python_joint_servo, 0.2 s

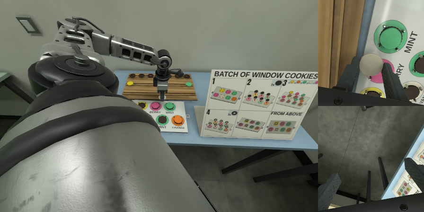R joints 111 42 -66 115 -56 115 -95, 305 -153 400, 0 0 -100, 0 100 0, 110. L joints 64 88 -85 112 -100 71 -10, 334 419 67, 1 0 -100, -58 -81 -1, 39. Torso joints 481. Base. Head 57 50. Camera 82 65 499, 35 54 -77, 84 -54 0
right.servo_j([1.943, 0.727, -1.157, 2.013, -0.985, 2.007, -1.661])
right.gripper.move(0.110)
left.servo_j([1.113, 1.530, -1.479, 1.955, -1.737, 1.237, -0.166])
left.gripper.move(0.039)
torso.move(0.481)
base.move(0.000, 0.000, 0.000)
head.move(0.996, 0.872)

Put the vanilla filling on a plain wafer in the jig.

left.servo_j([1.060, 1.651, -1.502, 2.149, -1.788, 1.182, -0.076])
left.gripper.move(0.038)
head.move(0.994, 0.872)
